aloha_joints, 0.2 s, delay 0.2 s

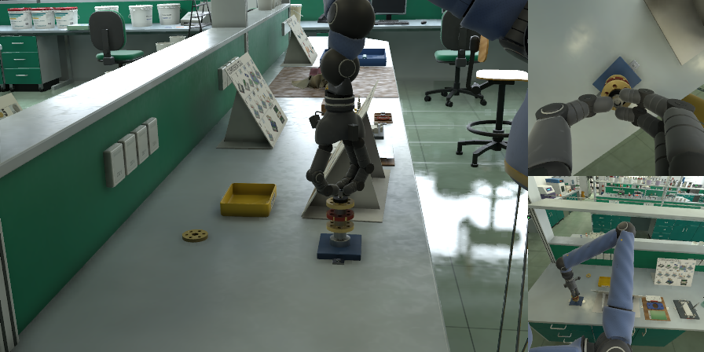R joints 121 21 -119 125 -60 14 -17, 588 -24 127, 0 1 -100, -89 -45 0, 5, tips 0 -16 158, 15 14 161, -15 10 159. Torso joints 684. Camera 898 1280 590, -11 -95 -30, -99 12 -3
[2.115, 0.368, -2.080, 2.182, -1.042, 0.252, -0.289, 0.03, 0.000, -0.016, 0.158, 0.015, 0.014, 0.161, -0.015, 0.010, 0.159, 0.684]

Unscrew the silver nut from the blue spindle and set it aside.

[2.152, 0.348, -2.125, 2.187, -0.991, 0.258, -1.059, 0.00, 0.000, -0.014, 0.157, 0.015, 0.009, 0.158, -0.015, 0.008, 0.159, 0.683]
